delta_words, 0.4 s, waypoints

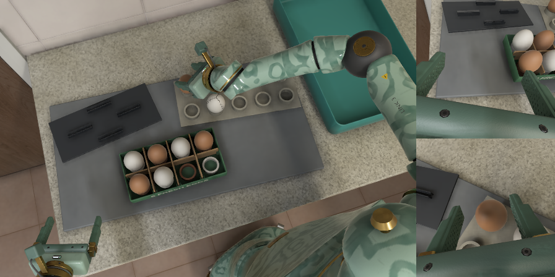R -61 925 507, -56 70 44, 61 0 79, 61. L -313 871 96, -1 54 84, 100 0 1, 100. Base. Camera 1044, 0 94 33, 100 0 0

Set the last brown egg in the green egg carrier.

R left 4 down 46 away 4 tipaway 0 L right 0 tipaway 0 B500500500
